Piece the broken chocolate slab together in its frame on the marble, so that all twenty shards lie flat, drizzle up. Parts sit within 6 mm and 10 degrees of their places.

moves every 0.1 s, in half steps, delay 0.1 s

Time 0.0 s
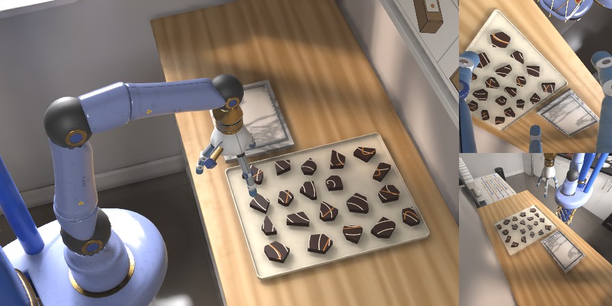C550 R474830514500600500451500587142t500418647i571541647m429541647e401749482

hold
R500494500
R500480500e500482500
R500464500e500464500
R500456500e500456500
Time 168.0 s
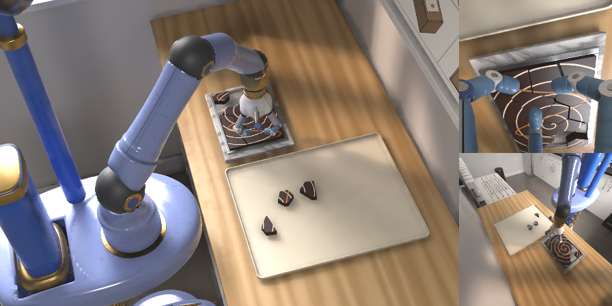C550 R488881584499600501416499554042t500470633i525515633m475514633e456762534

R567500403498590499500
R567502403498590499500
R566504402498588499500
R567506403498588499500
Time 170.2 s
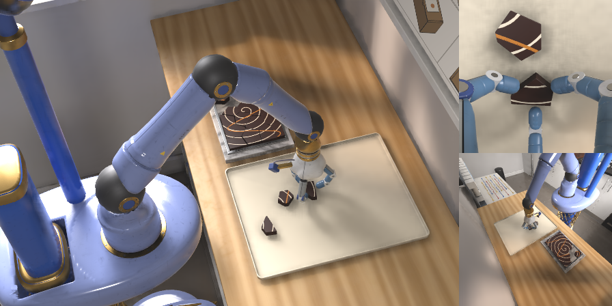C550 R519891542500600500537500593042t500470633i525515633m475514633e468767524

Rm505497500
Rt500503500i495497500m505497500
Rt500500499i496498498m504498498
Rt500503497i493496495m507496495
Rt500506496i490495493m510495493
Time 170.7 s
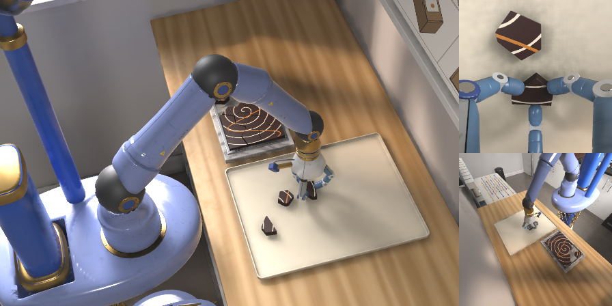C550 R519891542500600500537500593032t500476633i521512634m479512634e468767524

Rt500506496
R500496500m509495495
R500488500
R500478500
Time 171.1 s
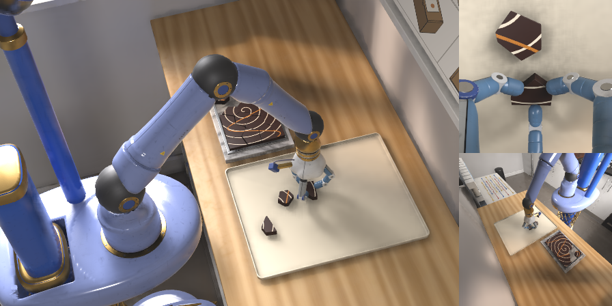C550 R519891542500600500537500593032t500476632i521511633m479512633e468767524

R500466500
R495462507500496500500
R488466521500488500500
R475472548500472500500
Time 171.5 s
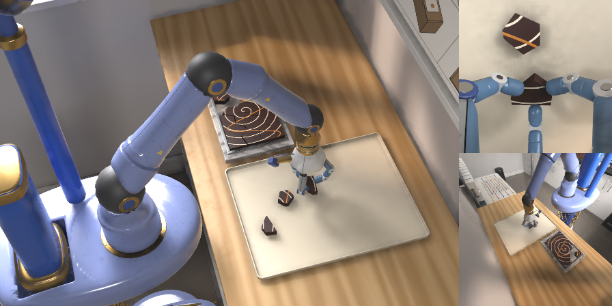C550 R518885542500600500535500594032t500476632i521511633m479512633e465763523

R459478581500456500500
R448486601500446500500
R447492604500442500500
R448494603500440500500
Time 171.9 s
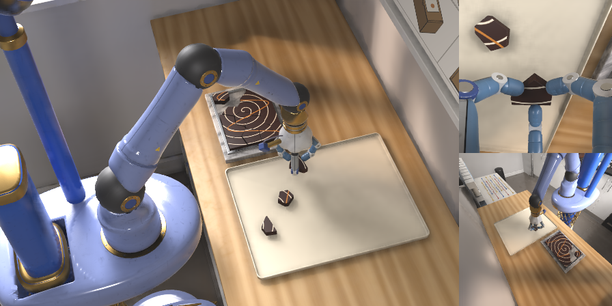C550 R510880558501600500506500600032t500476632i521511632m479512633e460760527

R447498604499440502500
R447500604499442502500
R447500604500444500500
R447500604503444499500
